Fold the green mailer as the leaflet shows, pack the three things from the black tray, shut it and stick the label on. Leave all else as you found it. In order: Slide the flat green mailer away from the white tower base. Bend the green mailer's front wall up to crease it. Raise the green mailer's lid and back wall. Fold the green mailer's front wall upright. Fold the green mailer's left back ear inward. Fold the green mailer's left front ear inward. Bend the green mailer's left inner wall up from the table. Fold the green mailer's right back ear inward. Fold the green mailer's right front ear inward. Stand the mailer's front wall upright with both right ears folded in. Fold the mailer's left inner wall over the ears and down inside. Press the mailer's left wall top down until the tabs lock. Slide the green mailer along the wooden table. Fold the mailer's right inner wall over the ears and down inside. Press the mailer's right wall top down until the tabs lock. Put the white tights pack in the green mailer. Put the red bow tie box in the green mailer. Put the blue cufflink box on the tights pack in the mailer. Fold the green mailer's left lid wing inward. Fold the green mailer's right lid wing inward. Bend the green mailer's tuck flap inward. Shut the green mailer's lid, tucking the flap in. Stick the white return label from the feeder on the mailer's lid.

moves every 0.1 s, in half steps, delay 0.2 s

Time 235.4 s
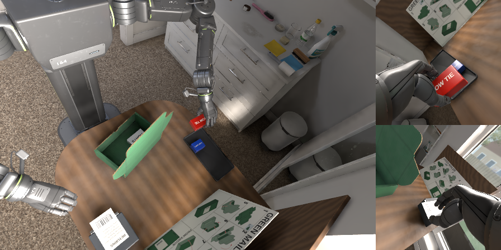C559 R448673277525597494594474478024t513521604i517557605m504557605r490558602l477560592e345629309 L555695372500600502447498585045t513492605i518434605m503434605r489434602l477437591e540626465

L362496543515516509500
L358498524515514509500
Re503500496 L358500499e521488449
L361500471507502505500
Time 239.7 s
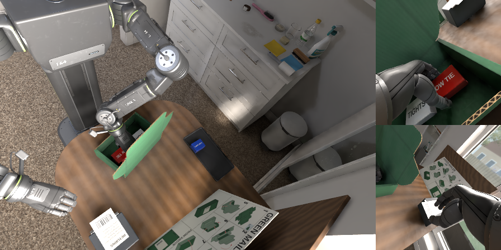C559 R448673277525597494594474478024t513521604i517557605m504557605r490558602l477560592e345629309 L480716333500600500425500566063t513499605i518423606m503424605r490422603l477423591e514627379

L502474502
L502430502
L508394514500504500500r500501500l500498499e523426528
L519380530502508502500t500495500i500502500m500502500e532404546
L539400558504514503500t500499500i500501500m500501500e539392566
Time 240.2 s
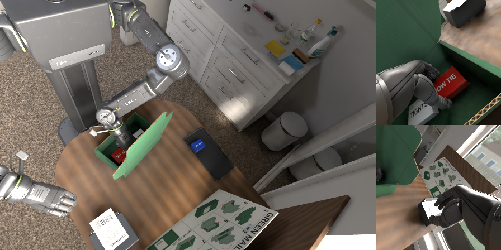C559 R448673277525597494594474478024t513521604i517557605m504557605r490558602l477560592e345629309 L480710332500600500425500566063t513499605i518423605m503423605r490422603l477425592e516621381

L560436586507522505500t500499500i500501500m500501500l499497499e551410588
L574468609509528506500e573444616
L582486620511530506500e588476644
L584494624511530508500e594510671
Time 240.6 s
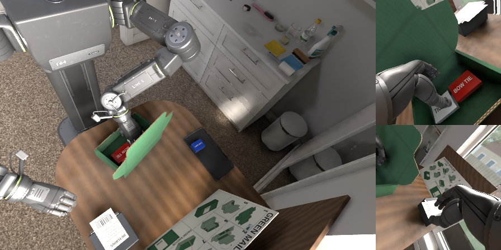C559 R447673277525597494594474478024t513521604i517557605m504557605r490558602l477560592e345629309 L487696341499600502430498572060t513497605i518424605m503424605r490423603l478425592e525607394

L584498624511532508500e587538696
L584498624511532508500e573560722
L586498621511530506500e549574738
L594498610507526505500e516578732
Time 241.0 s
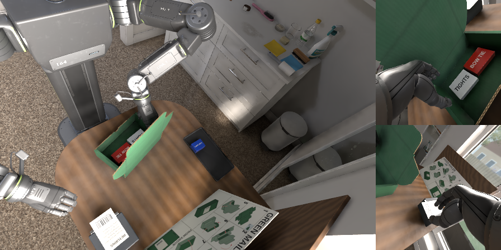C559 R448673277525597494594474478024t513521604i517557605m504557605r490558602l477560592e345629309 L500694360495600508444490582060t513497605i518424605m503424605r490423603l477424591e540610423

L610500592504520503500e488580715
L625500565498510500500e472572670
L638500536495500495500e471554617
L643500509491492492500
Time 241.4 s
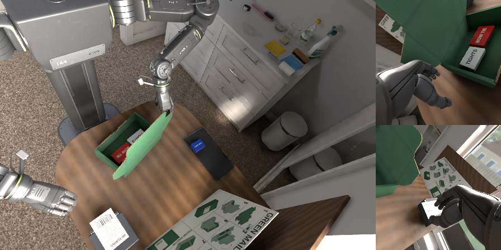C559 R448673277525597494594474478024t513521604i517557605m504557605r490558602l477560592e345629309 L516694377493599513456486589060t513497605i518424605m503424605r490423603l477424591e541623458

L643500485489486492500
L636500463487484492500
L628502439487486492500
L610506416488486490500
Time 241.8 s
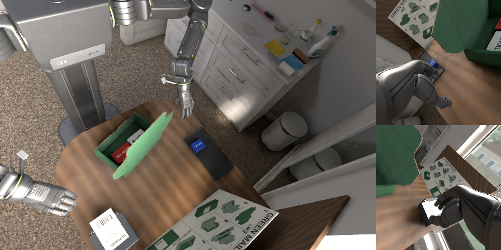C559 R448673277525597494594474478024t513521604i517557605m504557605r490558602l477560592e345629309 L538695377496600508453491588060t513497605i518424605m503424605r490423603l477424591e539626466

L586510393488488490500e527492391
L557514374488488490500e524494374
L527518361487488492500
L505516379489490492500
